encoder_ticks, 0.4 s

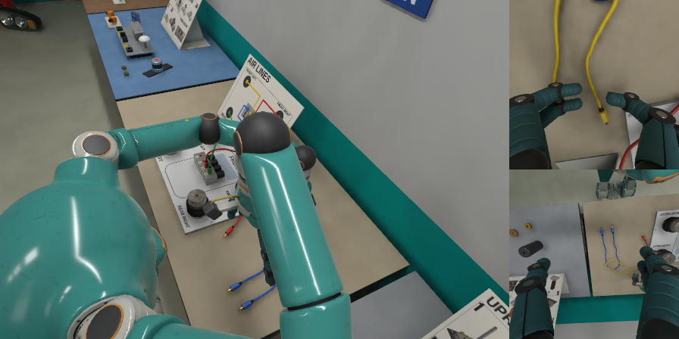R joints 139 76 -54 114 136 -116 -5, 324 -183 1161, 0 0 -100, 0 100 0, 126, tips 0 -75 146, 12 74 147, -12 74 147. L joints 103 38 -66 70 -99 92 -143, 604 78 813, 0 0 -100, -96 28 0, 31, tips 0 24 130, 12 -24 131, -12 -23 131. Torso joints 385. Base. Camera 162 -477 1668, 33 63 -70, 91 -41 6
3628,2913,1434,3348,3593,730,1996,126,0,-75,146,12,74,147,-12,74,147,3216,2484,1302,2847,923,3090,417,31,0,24,130,12,-24,131,-12,-23,131,385,0,0,2048

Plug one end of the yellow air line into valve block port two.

3628,2914,1434,3348,3593,730,1995,126,0,-75,146,12,74,147,-12,74,147,3186,2576,1320,2922,934,3098,529,31,0,25,129,12,-23,131,-12,-23,130,385,0,0,2048
